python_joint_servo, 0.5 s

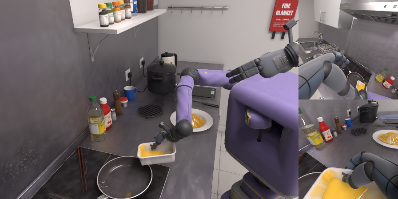R joints 112 14 -126 82 -100 89 25, 605 -218 114, 68 -14 -72, -48 -83 -29, 0, tips 17 32 105, 26 44 106, 7 44 106. L joints 112 25 -39 96 75 -99 101, 459 75 553, 15 -77 -62, -97 -22 4, 83, tips 17 11 104, 26 -92 107, 7 -92 107. Torso joints 366. Camera 961 486 784, -38 -79 -47, -90 44 -2
right.servo_j([1.948, 0.240, -2.204, 1.425, -1.750, 1.552, 0.440])
right.gripper.move(0.000)
right.move_thumb(0.017, 0.032, 0.105)
right.move_index(0.026, 0.044, 0.106)
right.move_middle(0.007, 0.044, 0.106)
left.servo_j([1.954, 0.430, -0.687, 1.683, 1.306, -1.725, 1.754])
left.gripper.move(0.083)
left.move_thumb(0.017, 0.011, 0.104)
left.move_index(0.026, -0.092, 0.107)
left.move_middle(0.007, -0.092, 0.107)
torso.move(0.366)

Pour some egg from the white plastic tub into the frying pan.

right.servo_j([1.831, 0.139, -2.063, 1.185, -1.896, 1.458, 0.135])
right.move_thumb(0.022, 0.066, 0.085)
right.move_index(0.026, 0.022, 0.090)
right.move_middle(0.007, 0.031, 0.099)
left.servo_j([1.955, 0.429, -0.687, 1.683, 1.306, -1.726, 1.755])
